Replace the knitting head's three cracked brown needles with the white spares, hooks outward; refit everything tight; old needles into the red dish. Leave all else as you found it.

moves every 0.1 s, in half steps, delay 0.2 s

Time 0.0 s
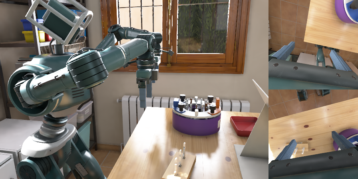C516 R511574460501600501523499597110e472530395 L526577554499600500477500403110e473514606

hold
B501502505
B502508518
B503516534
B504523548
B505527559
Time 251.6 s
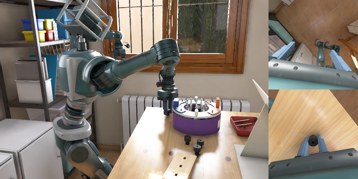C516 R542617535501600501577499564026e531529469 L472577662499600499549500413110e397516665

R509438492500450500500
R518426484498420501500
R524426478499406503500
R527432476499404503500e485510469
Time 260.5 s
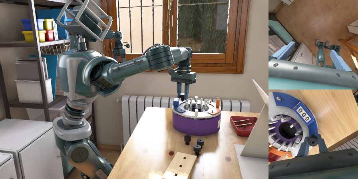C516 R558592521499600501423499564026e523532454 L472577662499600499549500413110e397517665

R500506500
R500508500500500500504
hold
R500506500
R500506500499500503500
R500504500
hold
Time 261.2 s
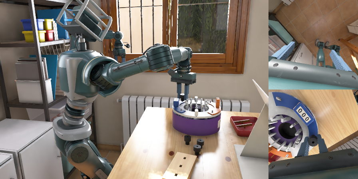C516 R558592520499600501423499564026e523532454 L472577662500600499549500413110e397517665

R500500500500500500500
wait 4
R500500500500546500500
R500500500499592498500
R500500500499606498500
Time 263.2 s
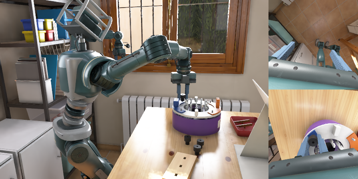C516 R557592520499600501600501495026e521525456 L472577662499600500549500413110e397517665

R501500502498610497500e496482509
R503500501496608498500
R503500501498608497500
R503500501498608497500
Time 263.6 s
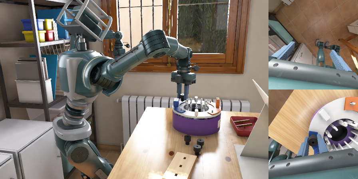C516 R557592520499600500564501423026e520520458 L472576662499600500549500413110e397517665

R503500501496608498500
R503500501496608498500
R503500501496608498500
R503500501496608498500e492474521
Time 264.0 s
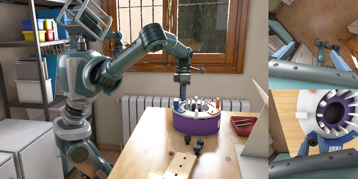C516 R557592520498600501487501401026e518515461 L472577662499600500549500413110e397517665

R502500499494608499500e496488512
R502500499494608499500e500496507
R502500499494608499500e501494509
R500500500494608499500
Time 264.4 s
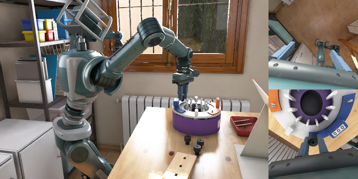C516 R557592521499600502418500442026e516510464 L472577662499600499549500413110e397517665

R500500500497600499500e497488514
R500500500497562499500
R500500500498522501500e503504498
hold
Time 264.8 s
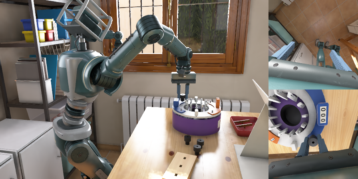C516 R558593521499600501401499514025e515508466 L472577663499600499549500413110e397517665

hold
R500500500501454502510
R500500500501408502507
R500500500501392502500
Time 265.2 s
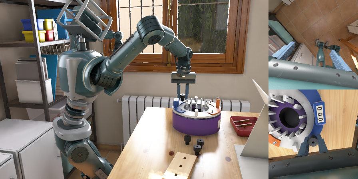C516 R558593521499600501401499514025e516509466 L472577662499600500549500413110e397517665

R500500500499392503500
R500500500501392502500e513532483
R502500499501392502500
R500500500501392502500
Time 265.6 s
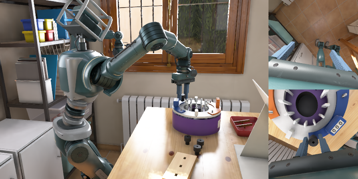C516 R558592521499600500422499438032e518514462 L472577662499600499549500413110e397517665

R500500500501392502500
R500500500501392502500e509526487
R500500500501392502500
R500500500501392502500
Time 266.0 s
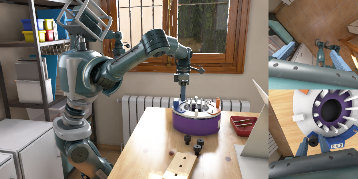C516 R558592520499600500493500400032e520520459 L472577662499600499549500413110e397517665

R500500500502392503500
R500500500502392503500
R500500500503392501500e506522491
R500500500503392501500
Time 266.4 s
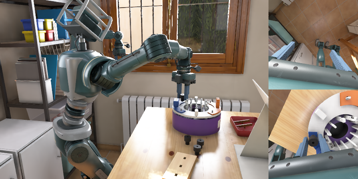C516 R558592520499600500568501427032e521524457 L472577662499600499549500413110e397517665

R500502500501392502500
R501500502501390502500
R500500500501392502500e504516495
R500500500501392502500
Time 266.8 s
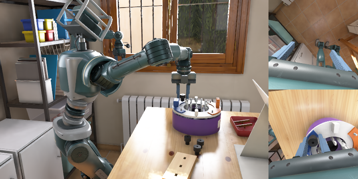C516 R558593521499600500600501501032e522527456 L472577662499600500549500413110e397516665

R500500500501392502500
R500500500501392502500
R500500500501392502500e502512496
R500500500501392502500
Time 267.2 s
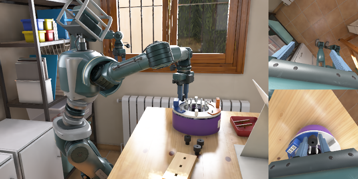C516 R558592521499600501567500574032e523530455 L472577662499600499549500413110e397517665

R500500500501392502500
R500500500501392502500e503512498
R500500500501392502500
R500500500501390502500
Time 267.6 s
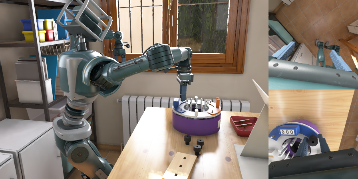C516 R558592520499600500502500600032e523532454 L472577662499600499549500413110e397517665

R500500500501406502488
R500500500501484502500
R500500500500564500500e500500500
R500500500499602498500
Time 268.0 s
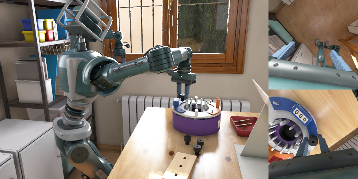C516 R558592520499600501430499571027e524534454 L472577662499600499549500413110e397517665

R500500500499610498500
R500500500497610499492e499492503
R500500500496608498500
R500500500496608498500
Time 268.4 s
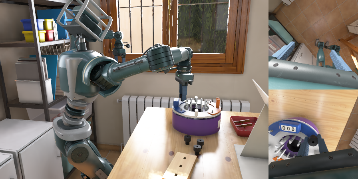C516 R558592520499600502497498600026e523533454 L472577662499600500549500413110e397517665

R500500500496608498500e499490506
R501500502497608499500
R501500502497608499500
R501500502497608499500
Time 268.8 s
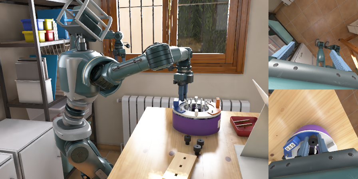C516 R558592520500600502571499570026e523531454 L472577662499600499549500413110e397517665

R501500502497608499500e500488507
R501500502497610499500
R501500502497610499500
R501500502497608499500e498486508
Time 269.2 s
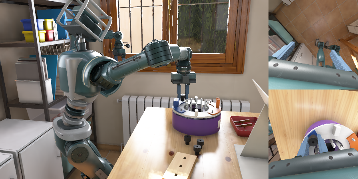C516 R557593520499600501600501495026e522529455 L472576662500600500549500413110e397517665

R501500502497608499500
R503500501496608498500
R503500501496608498500
R503500501496610498500e498482511
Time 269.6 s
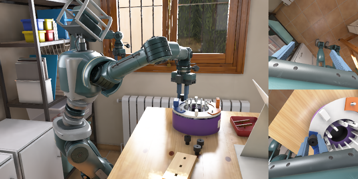C516 R557593520499600501572502430026e521526456 L472577662499600500549500413110e397517665

R503500501496610498500
R503500501496608498500
R503500501494608499500
R503500501494608499500e496476517
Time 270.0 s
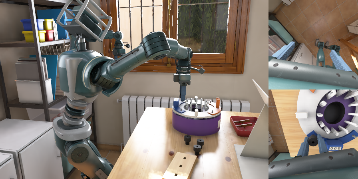C516 R557593521499600502487502401026e520522458 L472577662500600500549500413110e397517665

R502500499494608499500
R502500499496608500500
R502500499496610500500
R502500499496610500500
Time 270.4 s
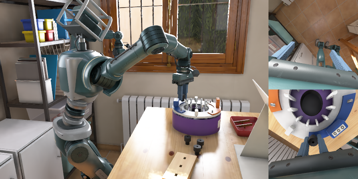C516 R557593521499600502418500442026e518517460 L472577662499600500549500413110e397517665

R502500499496600500500e492472524
R502500499497562499500
R500500500498522501500
hold
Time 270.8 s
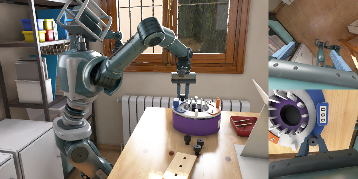C516 R558593521499600501401499514026e516510465 L472577663499600499549500413110e397517665

hold
R500500500500454500510
R502500499501408502507
R502502499501392502500
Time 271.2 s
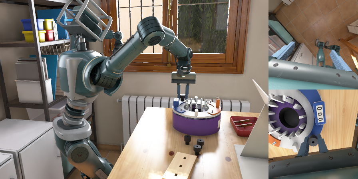C516 R558593521499600501401499514026e516509466 L472577662499600499549500413110e397517665

R500502500501392502500
R497500499501392502500e512532481
R500500500501392502500
R502500499501392502500
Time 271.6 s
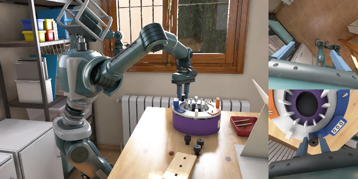C516 R558593521499600500422500438033e518515462 L472577662499600499549500413110e397517665

R500500500501392502500
R500500500501392502500
R500500500503392501500e507526489
R500500500503392501500
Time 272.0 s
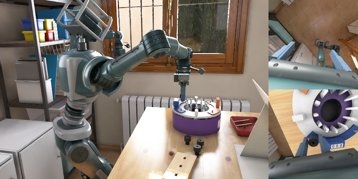C516 R558593520499600500493500400033e520520459 L472577662499600499549500413110e397517665

R500500500501390502500
R500500500501390502500
R501500502501392502500e507522493
R500500500501392502500
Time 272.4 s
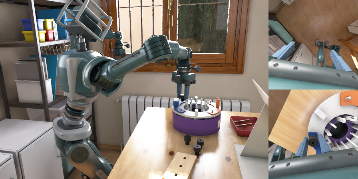C516 R558593520500600500569500427033e521525457 L472577662499600499549500413110e397517665

R500500500501392502500
R500500500501392502500
R500500500501392502500
R500500500502392503500
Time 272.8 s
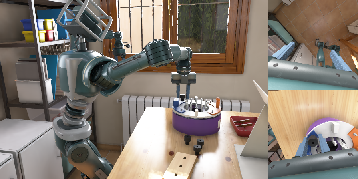C516 R558593521500600500600500501033e522528456 L472577662499600499549500413110e397517665

R500500500501392502500e504516495
R500500500501392502500
R500502500501392502500
R500500500501392502500
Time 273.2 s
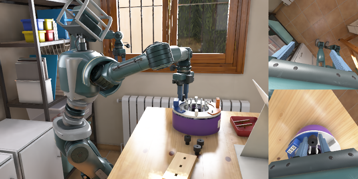C516 R558593521500600501567500574033e523531455 L472577662499600499549500413110e397517665

R500500500501392502500
R500500500501392502500e504512500
R500500500501390502500
R500500500501390502500
